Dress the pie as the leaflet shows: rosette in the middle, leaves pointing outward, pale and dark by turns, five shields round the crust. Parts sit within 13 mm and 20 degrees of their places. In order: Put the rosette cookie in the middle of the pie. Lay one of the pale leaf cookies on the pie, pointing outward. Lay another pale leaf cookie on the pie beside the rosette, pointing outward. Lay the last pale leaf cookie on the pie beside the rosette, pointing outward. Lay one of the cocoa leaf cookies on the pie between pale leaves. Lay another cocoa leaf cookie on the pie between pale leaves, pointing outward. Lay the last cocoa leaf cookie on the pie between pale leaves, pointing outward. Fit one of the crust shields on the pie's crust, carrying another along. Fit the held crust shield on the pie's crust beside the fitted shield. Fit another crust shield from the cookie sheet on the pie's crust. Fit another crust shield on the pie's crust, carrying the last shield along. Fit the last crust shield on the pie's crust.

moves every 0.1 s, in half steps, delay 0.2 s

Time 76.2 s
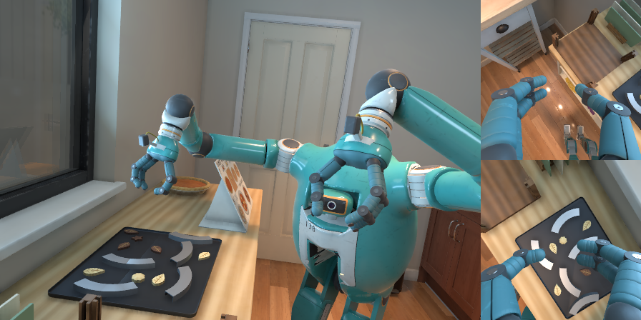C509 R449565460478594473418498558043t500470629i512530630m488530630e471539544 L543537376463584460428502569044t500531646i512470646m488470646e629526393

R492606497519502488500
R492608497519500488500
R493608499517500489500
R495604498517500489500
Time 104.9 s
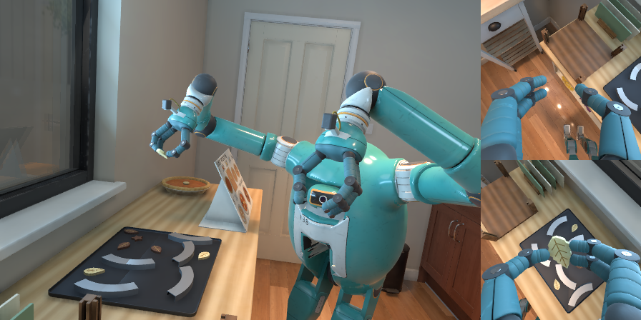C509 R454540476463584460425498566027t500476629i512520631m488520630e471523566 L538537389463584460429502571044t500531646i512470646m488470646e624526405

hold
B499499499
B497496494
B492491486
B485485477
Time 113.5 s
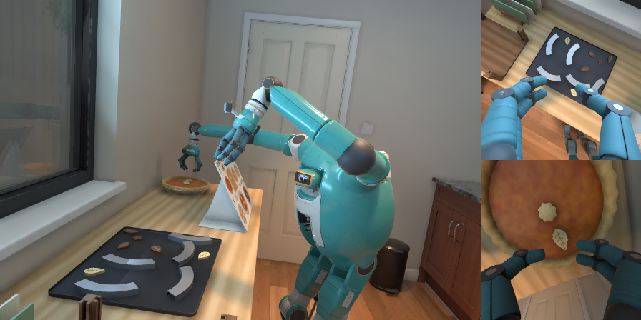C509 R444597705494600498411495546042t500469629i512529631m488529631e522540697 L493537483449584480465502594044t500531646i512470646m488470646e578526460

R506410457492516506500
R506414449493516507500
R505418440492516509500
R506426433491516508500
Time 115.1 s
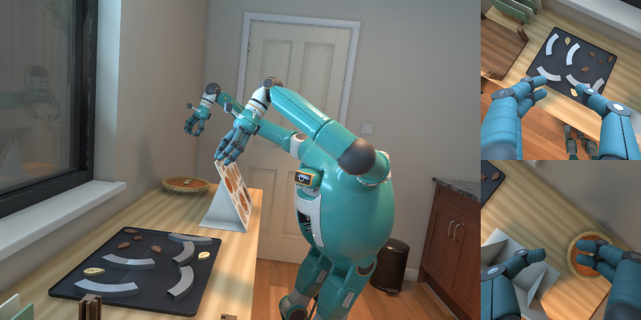C509 R449543641464592485446492584041t500470629i512529631m488529631e521524693 L493537483449584480465502594044t500531646i512470646m488470646e578526460

R510492399491516508500
R510498399491516508500
R510498399492516509500
R509500403492514509500
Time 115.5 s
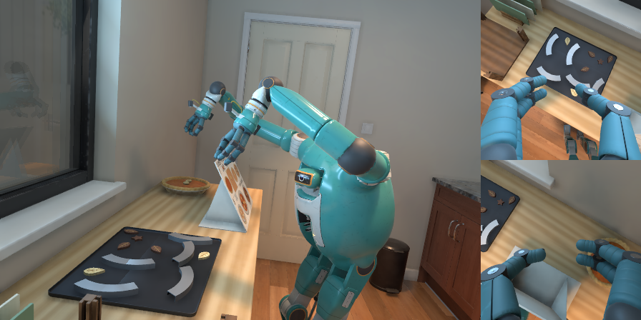C509 R451540619456588484457494590041t500470629i512529631m488529631e514523683 L493537483449584480465502594044t500531646i512470646m488470646e578526460

R507500417493512507500
R506500452496508504500
hold
R500498500497500500500
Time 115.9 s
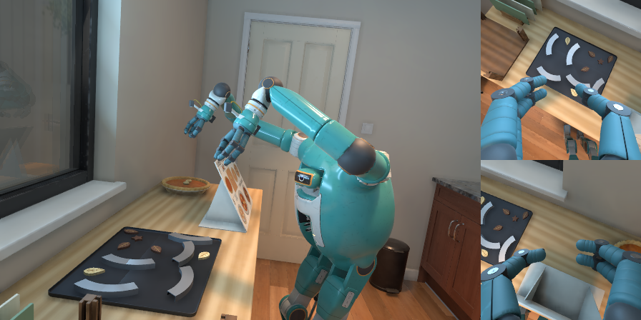C509 R453540600449585484466497594041t500470629i512529631m488529631e507523670 L493537483449584480465502594044t500531646i512470646m488470646e578526460

R499500501
hold
hold
hold
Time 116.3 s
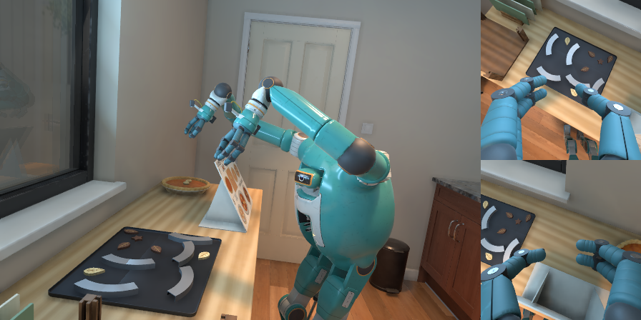C509 R453540596448584484468498595041t500470629i512529631m488529631e506523669 L493537483449584480466502594044t500531646i512470646m488470646e578526460

B501501501
B503504504
B507509507
B511513511
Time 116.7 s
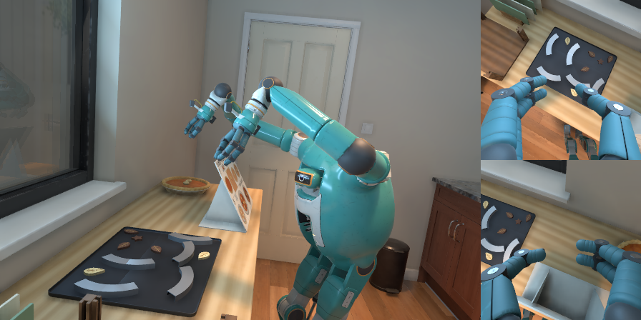C509 R453540596448584484468498595041t500470629i512529631m488529631e506523669 L493537482449584480465502594044t500531646i512470646m488470646e578526460

B515517515
B518521519
B521525522
B523529525
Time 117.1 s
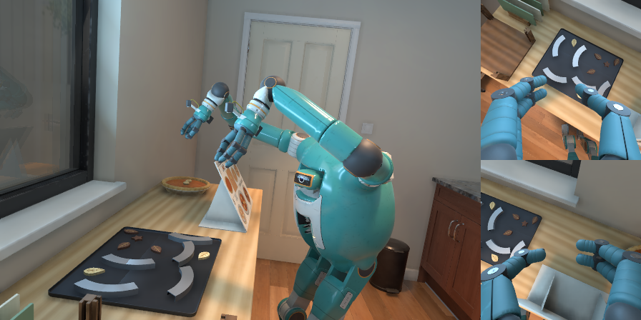C509 R451540584449584482465499594041t500470629i512529631m488529631e501523659 L494537472450584478462502593044t500531646i512470646m488470646e580526453

B525531527
B527533529
B529535531
B530537532
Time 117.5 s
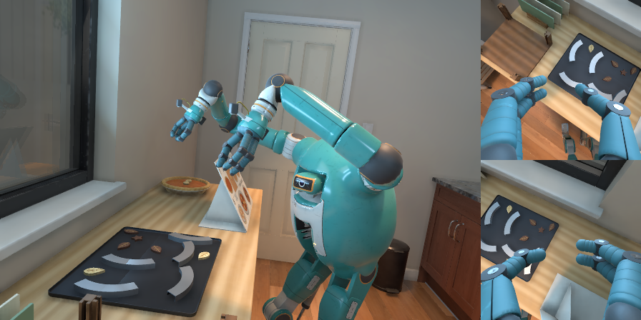C509 R446540557450584478458498591041t500470629i512529631m488529631e491523635 L498537449452584474455502590044t500531646i512470646m488470646e585526436

B530538533
B530538533
B530538533
B530537532
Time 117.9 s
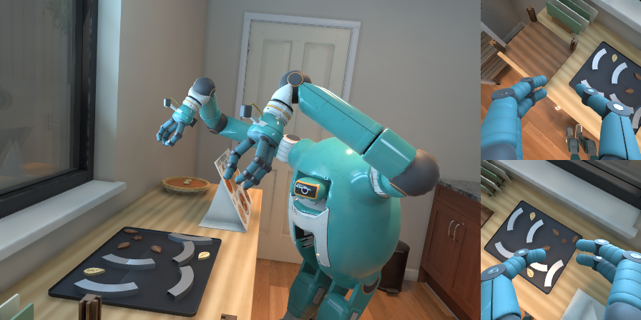C509 R443540521453584474449498586041t500470629i512529631m488529631e480523603 L505537419455584470447502585044t500531646i512470646m488470646e593526414

B529535531
B527533529
B525531527
B523528524
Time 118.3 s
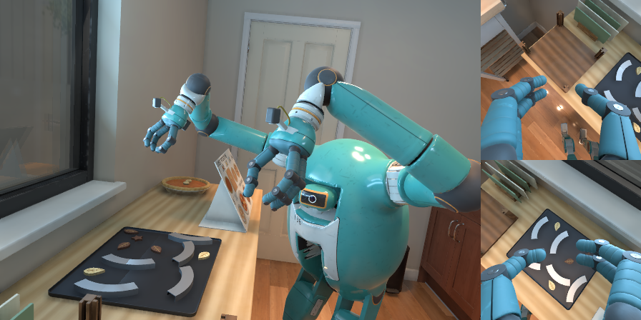C509 R444540485455584469441498581041t500470629i512529631m488529631e473523570 L516537389458584466439502579044t500531646i512470646m488470646e604526394

B520525522
B517522519
B515518515
B511513511
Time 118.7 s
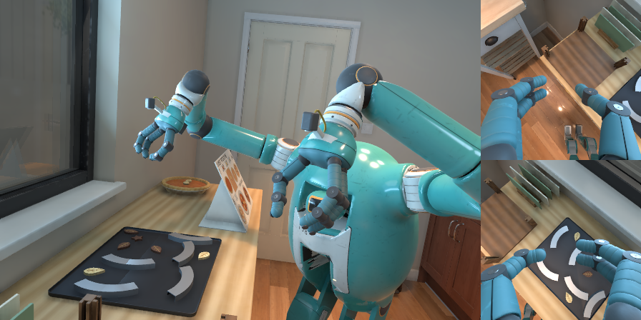C509 R447540457458584466435498576041t500470629i512529631m488529631e469523544 L527537367461584462433502574044t500531646i512470646m488470646e614526378

B507508508
B504504504
hold
hold
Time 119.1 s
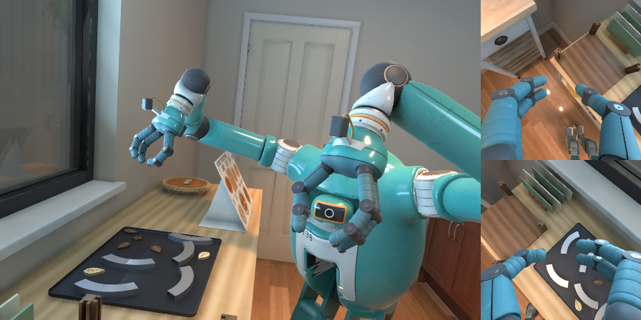C509 R450540444459584465432498574041t500470629i512529631m488529631e468523532 L532537356462584461430502572044t500531646i512470646m488470646e619526371

hold
hold
hold
R471508517503502497500
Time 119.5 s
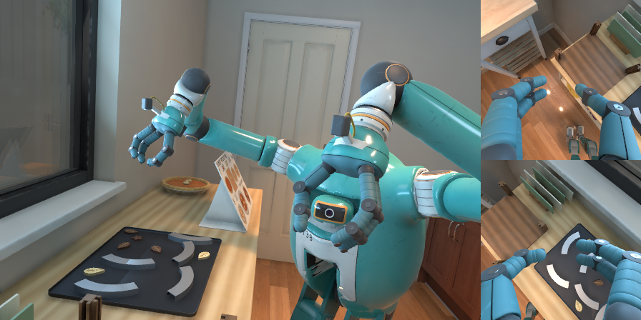C509 R450540443459584464432498573041t500470629i512529631m488529631e468523531 L533537356462584461430502571044t500531646i512470646m488470646e619526371

R439520536508504492500
R427536541509506490500
R426550540508506488500
R433562536509506490500
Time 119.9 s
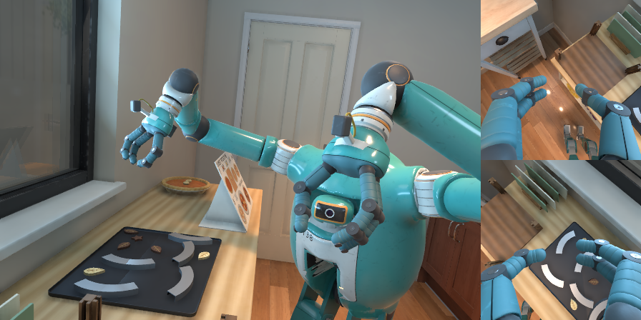C509 R441543448462587468433498575041t500470629i512529631m488529631e468524533 L533537356462584461430502571044t500531646i512470646m488470646e619526371

R442572532509506490500
R448580530509506490500
R452584526509506490500
R461588522509506490500
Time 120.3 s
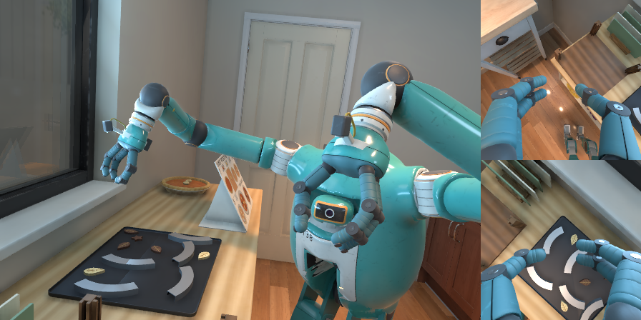C509 R427558456469592475437499578041t500470629i512529631m488529631e467529537 L533537356462584461430502571044t500531646i512470646m488470646e619526371

R466590517509506490500
R472594515509506490500
R476594511509506490500
R480596509509506490500
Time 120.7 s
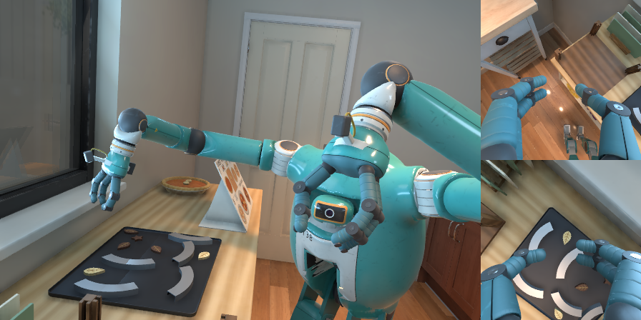C509 R419578461476595483440499580041t500470629i512529631m488529631e466536537 L533537356462584461430502571044t500531646i512470646m488470646e619526371

R484598507507506490500
R489598505509506490500
R493594503509506491500
R496582500508506492500
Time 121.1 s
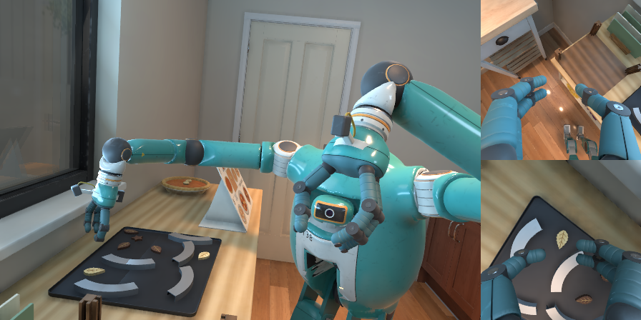C509 R415599463483598490444499583041t500470629i512529631m488529631e466545532 L533537356462584461430502571044t500531646i512470646m488470646e619526371

R497566499506504493500
R498536501
R500510500
hold
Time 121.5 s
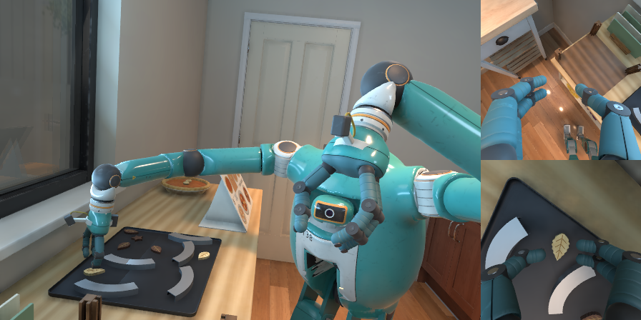C509 R414616463489599496447498585041t500470629i512529631m488529631e467553525 L533537356462584461430502571044t500531646i512470646m488470646e619526371

hold
R500512500500510500500
R502522499500520500500
R503524501498520501500
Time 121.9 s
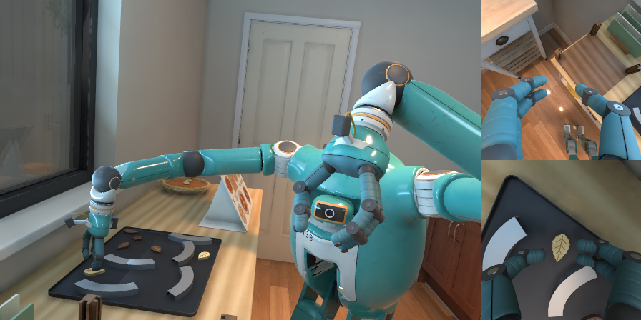C509 R414617463489599496448498585041t500470629i512529631m488529631e467553525 L533537356462584461430502571044t500531646i512470646m488470646e619526371

R503520501498514501500
R500518500
R499514498
R500510500
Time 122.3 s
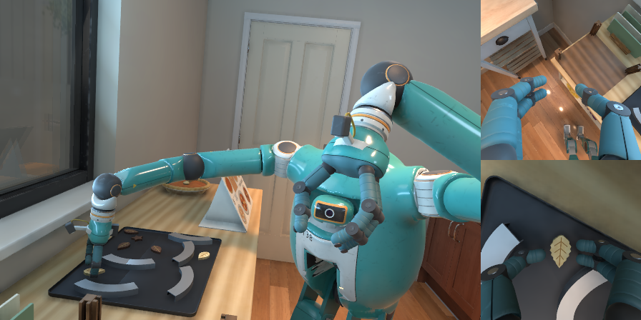C509 R415622464488599496459498591041t500470629i512529631m488529631e467556525 L533537356462584461430502571044t500531646i512470646m488470646e619526371

R500508500
hold
hold
hold
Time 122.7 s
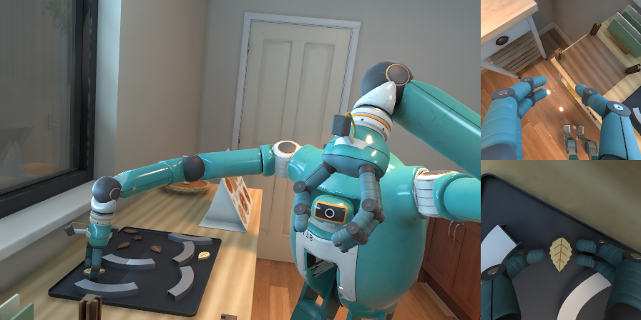C509 R415623464488599496459498591041t500470629i512529631m488528630e468557524 L533537356462584461430502571044t500531646i512470646m488470646e619525371

hold
hold
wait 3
Rm500501502
hold
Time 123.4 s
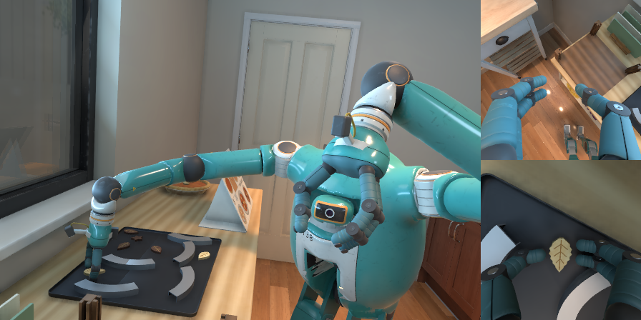C509 R415623463488599497459498591041t500470629i512529631m488528630e468557524 L533537356462584461430502571044t500531646i512470646m488470646e619526371

Rt500503500i500497500m500499502
Rt500511500i500489500m500490501
Rt500512500i500488500m500489501
Ri500493500m500489501
Rt500495499i500499499m500501500
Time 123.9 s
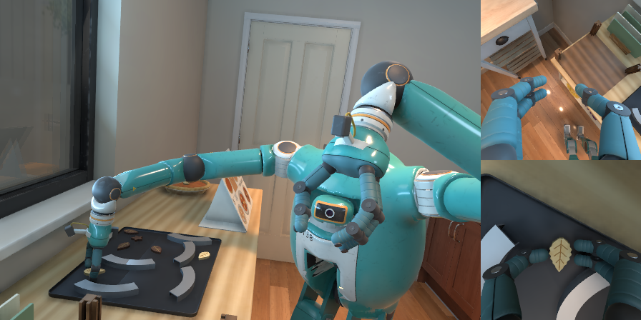C509 R415623464488599497459498591030t500477630i512523631m488523630e468557524 L533537356462584461430502571044t500531646i512470646m488470646e619526371

Rt500497498i500498498m500500499
Rt500500497i500497497m500499498
R500490500i500498499m500499500
R500474500t500504499i500497499m500498500
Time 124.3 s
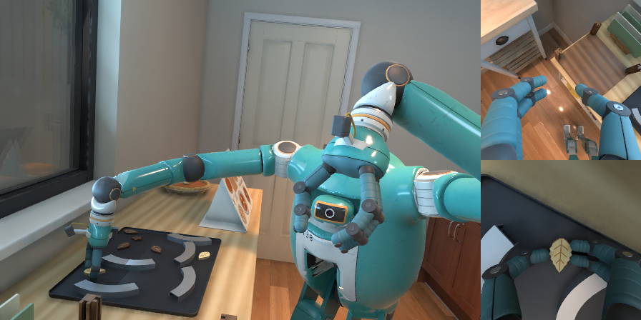C509 R415623464488599497459498591028t500475629i512520631m488521629e468557524 L533537356462584461430502571044t500531646i512470646m488470646e619526371

R500456500499500503500i500497500
R502444499498500505500
R503424501497500508500i500496499m500497500
R504406498495500509500t500503500
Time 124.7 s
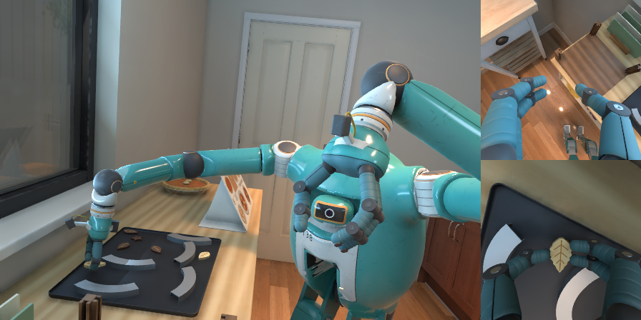C509 R415617463486599496459498591027t500477628i512520631m488520630e467554525 L533537356462584461430502571044t500531646i512470646m488470646e619526371

R507396497494500511500
R511394495495500513500t500504499i500496499m500497499
R514394496495500513500
R515394493494500511500
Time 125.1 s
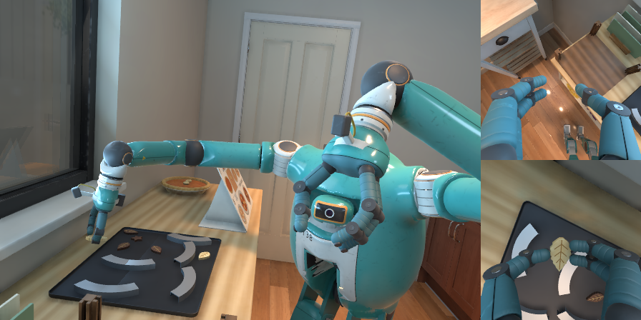C509 R416595463478597492459498591026t500477629i512519631m488520630e466545531 L533537356462584461430502571044t500531646i512470646m488470646e619526371

R519396489494500511500
R525396487494500511500
R530398484495500513500
R537402479495500513500
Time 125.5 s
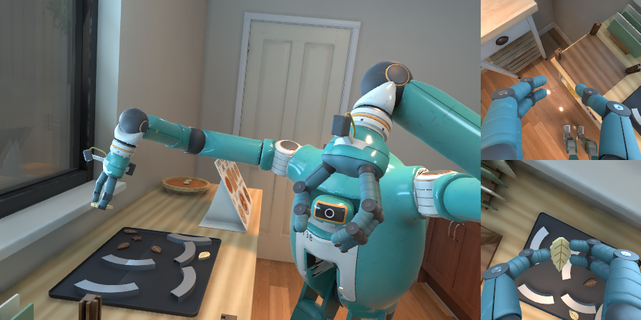C509 R419572461469594488459498591026t500477629i512519631m488520630e466535534 L533537356462584461430502571044t500531646i512470646m488470646e619526371

R548408474494500511500
R558416468494500511500
R570432460495502513500
R580448453495502513500
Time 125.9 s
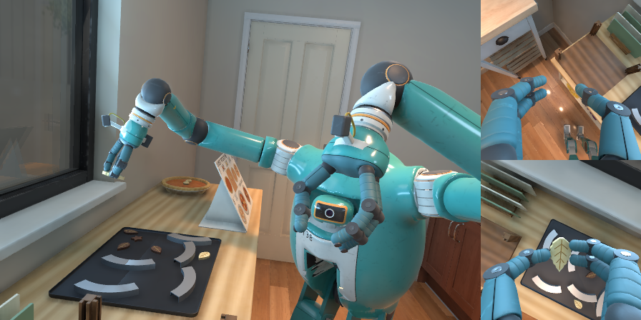C509 R428550456460590484460499591026t500477629i512519631m488520630e467527533 L533537356462584461430502571044t500531646i512470646m488470646e619526371

R582468453496500511500e509476465
R580486453496500511500e510472469
R552496470e507482482
R519500489
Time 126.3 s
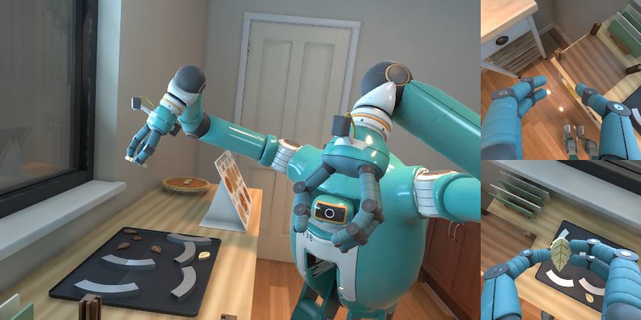C509 R443540447452586481460498592026t500477629i512519631m488520630e469521526 L533537356462584461430502571044t500531646i512470646m488470646e619526371

R502502499500498500500
hold
hold
hold
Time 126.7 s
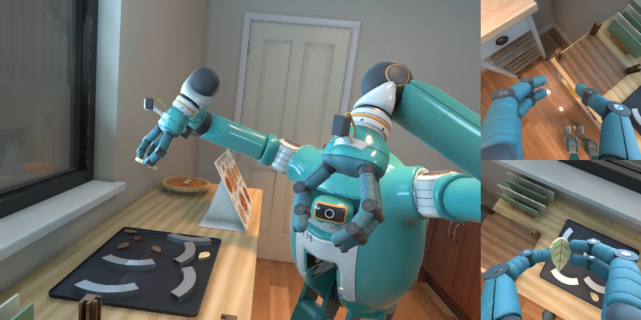C509 R450540443449584480460498592026t500477629i512519631m488520630e470518523 L533537356462584461430502571044t500531646i512470646m488470646e619526371

B497497496
B492492489
B486485481
B481479473
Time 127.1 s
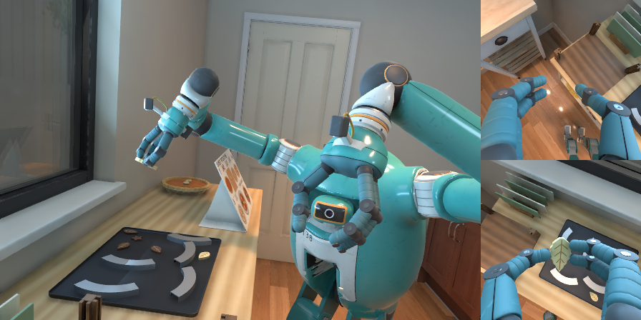C509 R450540444449584480460498592026t500477629i512519631m488520630e470518525 L532537356462584461430502572044t500531646i512470646m488470646e619526371

R499498507 B476474466
B472471461
B469469457
B468468456
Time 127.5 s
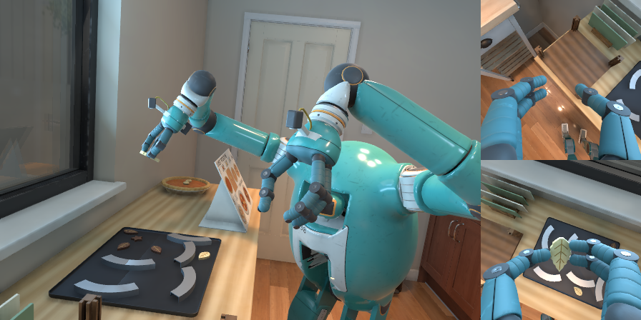C509 R445540472448584485469498595026t500477629i512519631m488520630e472518546 L519537377459584465437502578044t500531646i512470646m488470646e608526381

B468468456
B470470459
B473473463
Rt500503499m500496498 B478477468
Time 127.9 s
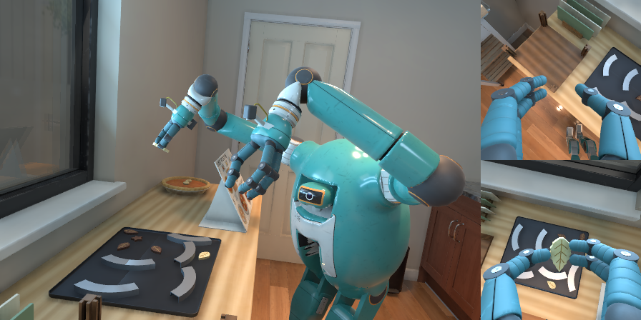C509 R444540513446584492482498598026t500477629i512519631m488520630e481518582 L504537409454584471448502586044t500531646i512470646m488470646e593526400

B483482475
B489488483
B495494492
B498497497
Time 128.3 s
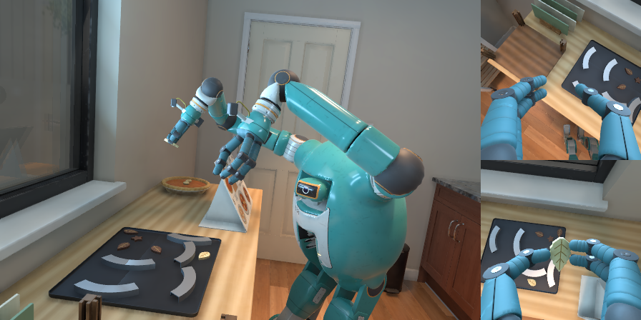C509 R446540540446584496491498600025t500477629i512519631m488519630e490518608 L497537431452584475456502590044t500531646i512470646m488470646e584526416

B497494494
B495488488
B492482482
B489477476
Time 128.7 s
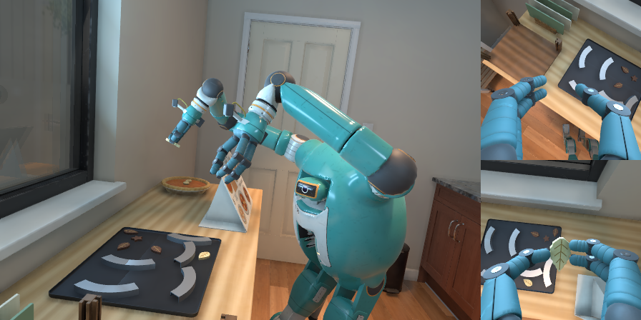C509 R446540544446584498493498600025t500477629i512519631m488519630e492518614 L495537434451584476458501591044t500531646i512470646m488470646e582526419

B487473472
B486470469
B485467466
B484466464
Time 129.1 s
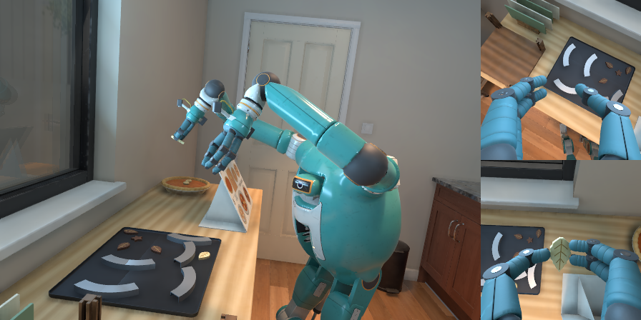C509 R447540569446584502501498600025t500477629i512519631m488519630e497518631 L487537456449584480465502594044t500531646i512470646m488470646e573526432

B483465464
B484466464
B485468466
B486470468
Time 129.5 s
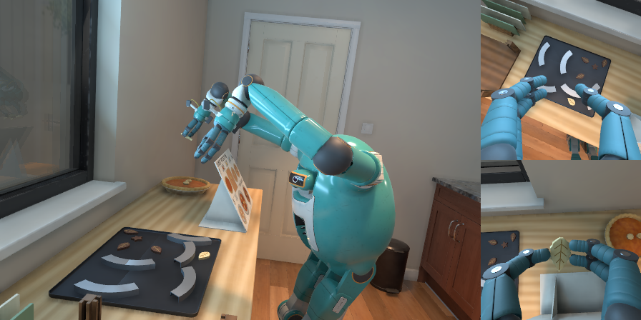C509 R450540599446584507510498599025t500477629i512519631m488519630e507518659 L478537482448584485474502597044t500531646i512470646m488470646e561526452

B487473471
B489476475
B491481481
B494487486
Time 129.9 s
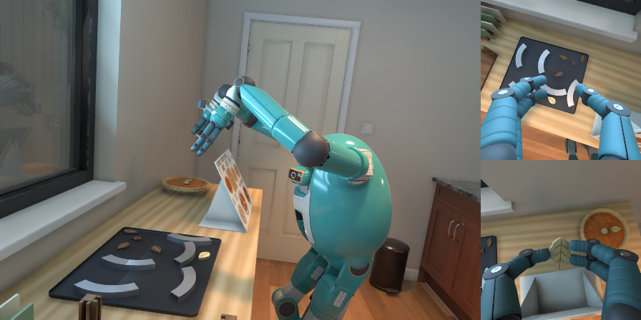C509 R457540632447584513521498598025t500477629i512519631m488519630e519518683 L473537513446584490485502599044t500531646i512470646m488470646e552526472

B497492492
hold
hold
hold
